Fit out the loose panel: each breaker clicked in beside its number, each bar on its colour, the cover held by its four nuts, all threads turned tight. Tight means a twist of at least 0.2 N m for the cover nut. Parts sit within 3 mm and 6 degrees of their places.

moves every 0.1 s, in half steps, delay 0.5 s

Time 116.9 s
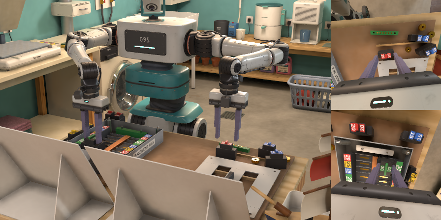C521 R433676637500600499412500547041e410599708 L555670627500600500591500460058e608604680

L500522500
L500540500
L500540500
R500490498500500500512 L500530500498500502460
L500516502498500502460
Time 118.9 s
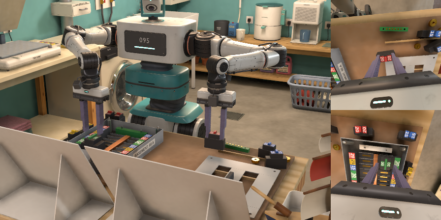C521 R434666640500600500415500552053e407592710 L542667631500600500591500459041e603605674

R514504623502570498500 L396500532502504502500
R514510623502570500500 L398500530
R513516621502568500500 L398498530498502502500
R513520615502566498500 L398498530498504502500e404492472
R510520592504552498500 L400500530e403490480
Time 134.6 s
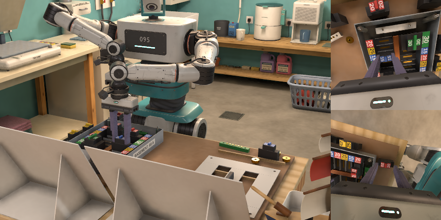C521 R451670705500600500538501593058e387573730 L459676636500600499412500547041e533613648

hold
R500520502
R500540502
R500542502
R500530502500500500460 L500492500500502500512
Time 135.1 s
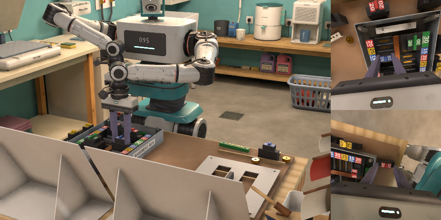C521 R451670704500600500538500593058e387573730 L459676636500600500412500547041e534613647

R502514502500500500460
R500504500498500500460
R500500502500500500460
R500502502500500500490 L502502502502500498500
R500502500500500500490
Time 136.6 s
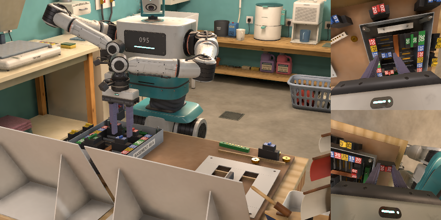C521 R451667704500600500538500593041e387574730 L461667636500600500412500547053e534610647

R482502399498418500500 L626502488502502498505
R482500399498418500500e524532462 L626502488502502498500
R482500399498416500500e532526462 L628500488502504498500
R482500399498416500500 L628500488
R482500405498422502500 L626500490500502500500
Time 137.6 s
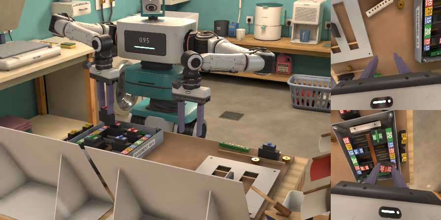C521 R443657662501600501427500568041e394582720 L526666629500600500414500552058e590608662

L626506488
L626514488500502500500
L620522489500502500500
L592518492500502498500e514498527
L562514496500502498500e507504516
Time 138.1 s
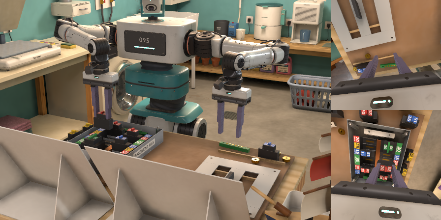C521 R441658653500600500412500547041e400586715 L561666626500600500416500554058e609604681

L530506496
hold
hold
hold
hold
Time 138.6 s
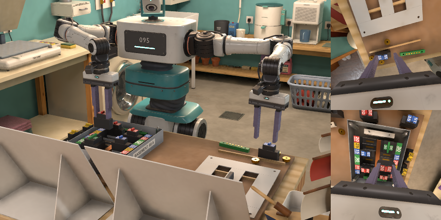C521 R441658653500600500412500547041e400586715 L591670623499600500417499556058e615601694

R502514500
R502530500
R500542500
R500546500
R498546500
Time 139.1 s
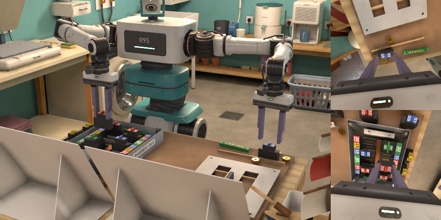C521 R441658653500600500412500547041e400586715 L593670623500600500417500556058e616601695

R498540500
R500532500
R500526500
R500522500
R500522500
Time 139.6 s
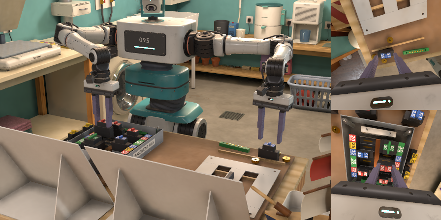C521 R442667653500600500412500547041e400591714 L593670623500600500417500556058e616601695

R500522500
R500528500
R500538500
R500544498
R500548498
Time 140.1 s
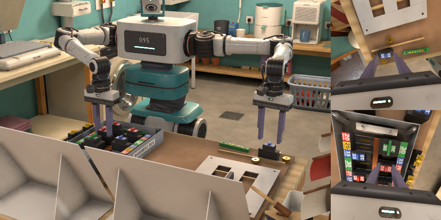C521 R441676653500600500412500547041e399595714 L593670623500600500417500556058e616601695

R500546498
R500522498
R500498500
R500492500
hold
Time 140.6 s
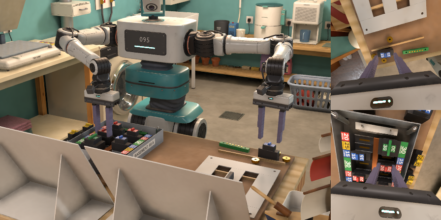C521 R441676653500600500412500547041e400596713 L593670624500600500417500556058e615601695

hold
hold
L500522500500502500500
L502542502
L502542504500502500500
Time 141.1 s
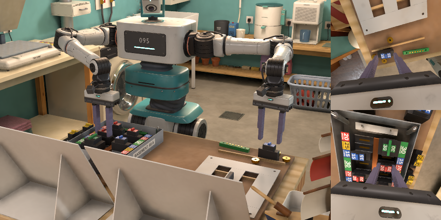C521 R441676653500600500412500547041e399596714 L593670623500600500417500556058e616601695

R500492498500500500512 L500530502498502500460
L500514502498500500460
L502504500500500500460
hold
L500500500500500500460
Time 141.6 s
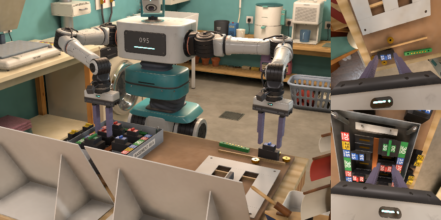C521 R441676653500600500412500547041e399596714 L593676623500600501418500557058e615601694

L500502500500500500490
R500502502 L500498500500500500490
R500486502 L498484500500500500490
R500468502 L492462502
R492462502500506500500 L467430510
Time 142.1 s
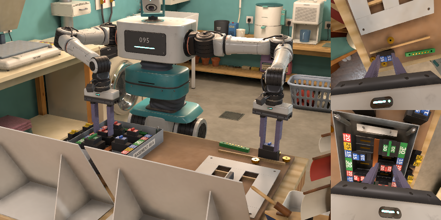C521 R441674652500600499412500547053e399595714 L593678623500600500418500557041e615601694

R480466503500516500500e491472511 L437410518500498500500
R446480505500544500500e471480522 L407414526
R412494509500572500500e452490535 L388432531502498500500
R391502513500588498500e444494541 L380460533502496500500
R381500513500596498505 L380486533
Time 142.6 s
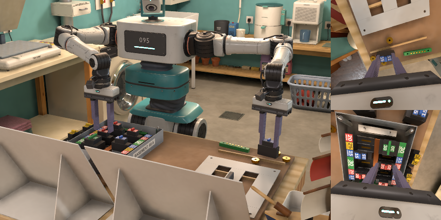C521 R441670653500600500412500548053e399593714 L592673624500600500418500557041e616601695

R379500513500598500500 L380498533500498502500
R379500513502598500500 L380500535500498502500
R379500513502598500500 L380500535500496502500
R387500513500594500500 L380500533e441508425
R413500511500572502500 L380500533502498500500e429502422
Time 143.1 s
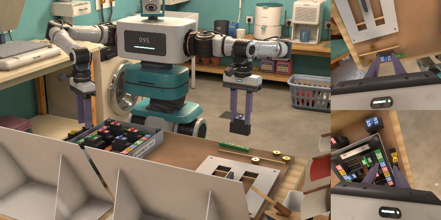C521 R420667655500600499453501588053e390589721 L564655632501600500417501555041e613602689

R442500508500548502500 L380500533500498502500e417504427
R472500504500524502500 L382500533500496502500e410510431
R492500500 L382500533e398506436
L382500533500496502500e392500444
L380500533e391492455
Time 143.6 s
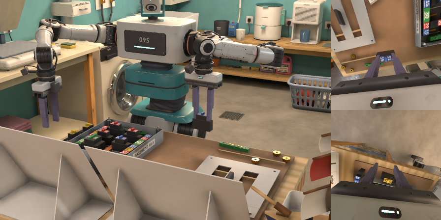C521 R388667659501600500541500591058e379589732 L531655641501600500415501553041e601605671

L380498535500498502500e386480463
Re500498502 L380498535500498502500e384478475
L382500533500496502500e385488485
L382500533e383494495
L382500533500498502500e384496505
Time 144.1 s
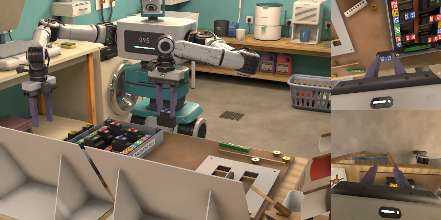C521 R383667660500600500555500584058e377590734 L498656651501600500414501550041e574606652

L388504531e387492515
L413510523498498502500e415496517
L443512516498498502500
L472508506
L492502500
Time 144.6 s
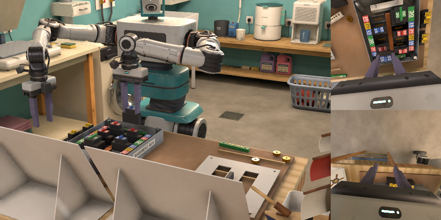C521 R383667660500600500555500584058e377589734 L465655660500600500412500548041e541602646

hold
hold
L502514500
L502530498
L502542498
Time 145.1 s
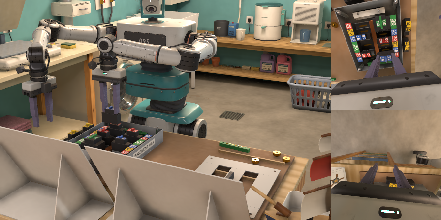C521 R383666660500600500555500584058e377590734 L448658665500600500412500547041e520601650

L502546500
L500544502
L498538500
L498532500
L500526500
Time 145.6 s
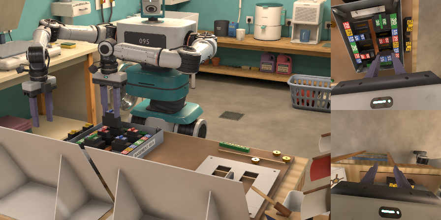C521 R383667660500600500555500584058e377590734 L448662665500600500412500547041e521603650

L500522500
L500520500
L500518500
L500524500
L500532500
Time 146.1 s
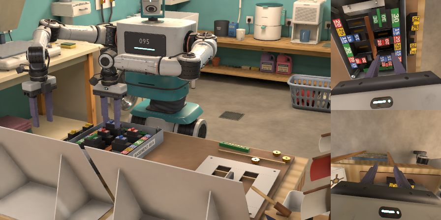C521 R383667660500600500555500584058e377590734 L448673665500600500412500547041e521609650

L500538500
L500542500
L500538500
L500518500
L500498500
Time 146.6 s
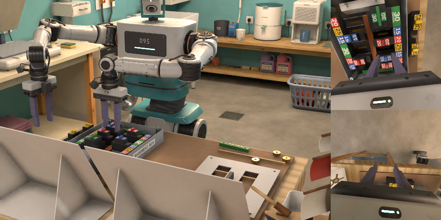C521 R383666660500600500555500584058e377590734 L448676665500600500412500547041e521611650

L500494500
hold
hold
hold
L500494500500500500512
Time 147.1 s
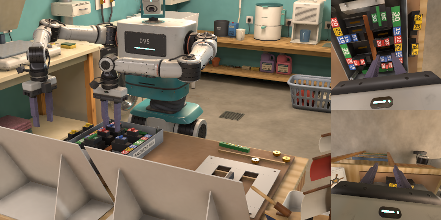C521 R383667660500600500555500584058e377590734 L448676665500600500412500547041e521611650

hold
hold
hold
L502500500
L500486500
L500468500
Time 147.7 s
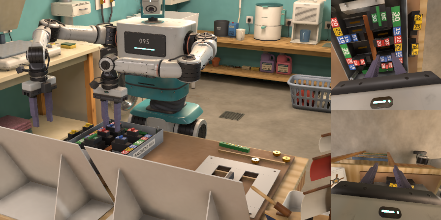C521 R383666659500600500555500584058e377590734 L448676665500600500412500547041e521611650

L506458494
L515458481
L531472454
R504500502 L550492429
R522500507 L561500412
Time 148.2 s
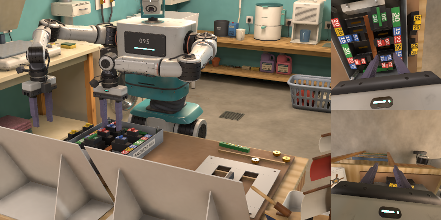C521 R383667660500600500555500584058e377590734 L448674665500600500412500547053e521610650

R547500515 L564500406500500500505
R580500525 L566500404
R606500536 L566502402
R619500541 L566502402
R617500539500500498500 L566500404
